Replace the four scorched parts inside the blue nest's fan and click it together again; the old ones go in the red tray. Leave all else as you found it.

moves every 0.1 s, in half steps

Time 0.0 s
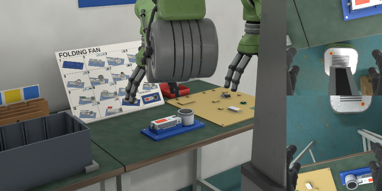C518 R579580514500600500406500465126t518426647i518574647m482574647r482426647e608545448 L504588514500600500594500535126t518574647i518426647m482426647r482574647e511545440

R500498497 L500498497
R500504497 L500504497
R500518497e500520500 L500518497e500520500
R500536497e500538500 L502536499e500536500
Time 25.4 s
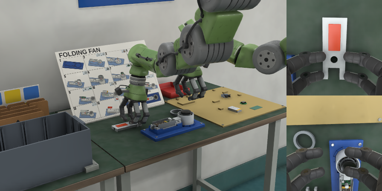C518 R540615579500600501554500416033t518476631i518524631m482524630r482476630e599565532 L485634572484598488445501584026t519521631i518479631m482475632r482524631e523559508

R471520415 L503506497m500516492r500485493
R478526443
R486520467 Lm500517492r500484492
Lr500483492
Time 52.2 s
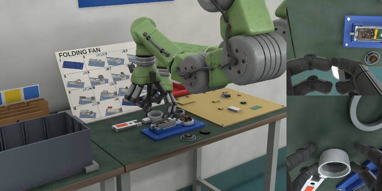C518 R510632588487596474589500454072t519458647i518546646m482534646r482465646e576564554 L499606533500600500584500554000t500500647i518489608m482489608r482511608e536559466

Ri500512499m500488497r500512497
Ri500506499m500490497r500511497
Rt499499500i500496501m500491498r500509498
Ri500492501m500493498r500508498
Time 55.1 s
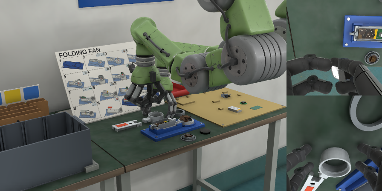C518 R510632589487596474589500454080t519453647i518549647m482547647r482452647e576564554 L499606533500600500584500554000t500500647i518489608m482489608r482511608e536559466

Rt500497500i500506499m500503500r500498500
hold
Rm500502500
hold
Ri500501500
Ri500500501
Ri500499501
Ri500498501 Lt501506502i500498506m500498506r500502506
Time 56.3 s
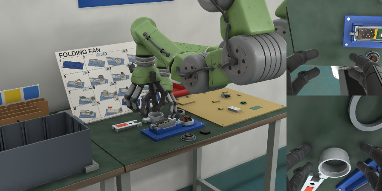C518 R511632589487596474589500454087t519450647i518553646m482550647r482451647e576564554 L499606533500600500584500554075t510546654i518455646m482455646r482545646e536559466

Lt507528492i500471500m500471500r500529500
Ri500496501 Lt504512495i500490498m500489498
hold
Ri500496501 Lt501499500i500501500m500501500r500499500
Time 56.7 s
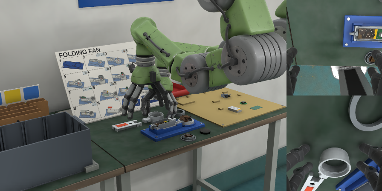C518 R510632589487596474589500454086t519450647i518552647m482550647r482451647e576564554 L499606533500600500584500554126t518574647i518427647m482426647r482573647e536559466

R501488502 Lt500492500i500506500m500508500r500493500
R503470503i500495500 Lt500487500i500512500m500512500r500488500
R515448508503504500500i500499500 Lt500489500i500511500m500511500r500489500
R532432510503508497500i500501500 Lt500492500i500510500m500511500r500489500
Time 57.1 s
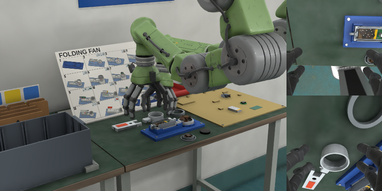C518 R511627590487596475588500453082t519450647i518548647m482550647r482451647e577563554 L499606533500600500584500554108t518562647i518438647m482438647r482562647e536559466

R559432508508520494500i500502500 L511502509t500495500i500510500m500511500r500489500
R588446505513532487500e556502464 L522506526t500496500i500509500m500504500r500496500
R606462503517540483500 L538512549t500495500i500503500m500504500r500496500
R610466504516542482500 L554520567t500495500m500501500r500499500
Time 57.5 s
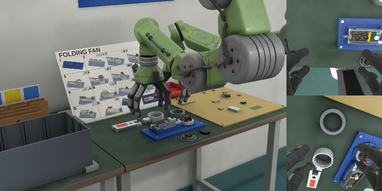C518 R527615592489598486577500436083t519450647i518549647m482550647r482451647e588564546 L503607538500600500584500554092t518556647i518447647m482446647r482554647e536559470

R605472504514538483500 L560528578t500487501i500524499m500526499r500474499
R595474504514536483500 L558530579t500501500i500502500m500502500r500498500
R575480503511528485500 L543534558t500499500i500504500m500504500r500496500
R555484501508520491500 L523538528t500503499i500490499m500489499r500511499
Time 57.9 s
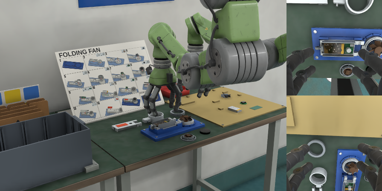C518 R545610593496600497560500420083t519450647i518549647m482550647r482451647e599564538 L513613552500600499584501554077t518550648i518457647m482457647r482543647e536561480

R531490500505512493500 L507528505m500494499r500506499
L500512497
Lm500498500
R500500497
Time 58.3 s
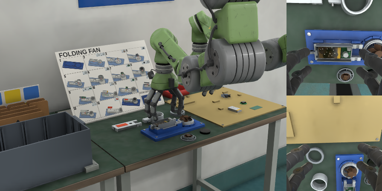C518 R551608593499600500554500416083t519450647i518549647m482550647r482451647e600564536 L515618554500600500584500554085t518551647i518449646m482450646r482550646e536563481

hold
Rt500498500i500503500m500502500r500497500
Rt500491502i500510501m500509501r500491501 L502498499
Rt500483501i500518501m500517501r500483501
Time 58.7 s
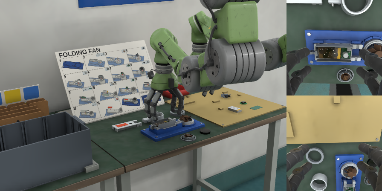C518 R551609593500600500554500416090t519447647i518553647m482553647r482447647e600564536 L515618554500600500584500554085t518551647i518449646m482449647r482551646e536563480

Rt500480500i500520500m500520500r500480500
Ri500515499m500515499r500484499
Rr500492499
Rt499498499
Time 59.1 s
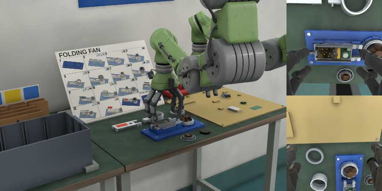C518 R551609593500600500554500416126t519427647i518573647m482573647r482427647e600564536 L515618554500600500584500554085t518551647i518449646m482449647r482551646e536563481

hold
hold
L500512497
L500528500
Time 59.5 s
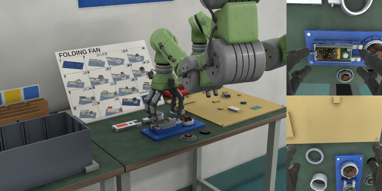C518 R551609593500600500554500416126t518426646i518574647m482574647r482426647e600564536 L515618554500600500584500554085t518551647i518449646m482449647r482551646e536563480

L500536500
L500532500
L500520500502498499500
hold
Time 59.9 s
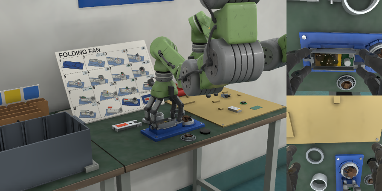C518 R551609593500600500554500416126t518426646i518574647m482574647r482426647e600564536 L515625555500600500584500555085t518551647i518449646m482449647r482550646e536566481

L502504496500500500500
hold
hold
L502500496
L501498494r500501500
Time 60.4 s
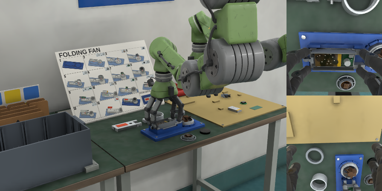C518 R551609593500600500554500416126t518426646i518574647m482574647r482426647e600564536 L515625555501600501584499555086t518551647i518449646m482449647r482550646e536566480

L502498496
hold
hold
L500498497
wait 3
L500498500
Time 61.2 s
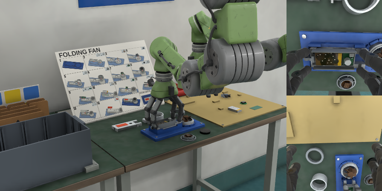C518 R551609593500600500554500416126t518426646i518574647m482574647r482426647e600564536 L515625554500600500584500555086t518551647i518449646m482449647r482551646e536566480

hold
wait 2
Lt500493500i500505500
hold
Lt500494500i500505500
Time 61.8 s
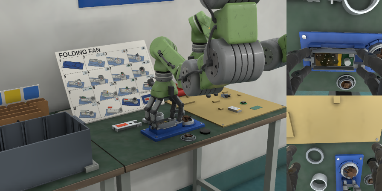C518 R551609593500600500554500416126t518426646i518574647m482574647r482426647e600564536 L515625555500600500584500555078t518546647i518452646m482449647r482551646e536566481

Lt500496500i500505500
Lt500494500
Lt500493500
hold
Lt500493500
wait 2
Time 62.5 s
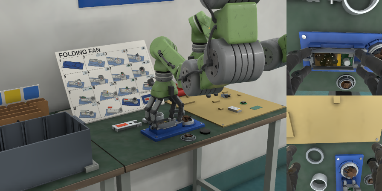C518 R551609593500600500554500416126t518426646i518574647m482574647r482426647e600564536 L515625555500600500584500554075t518543647i518452646m482449647r482551646e536566481

L500500500
hold
L500498500
hold
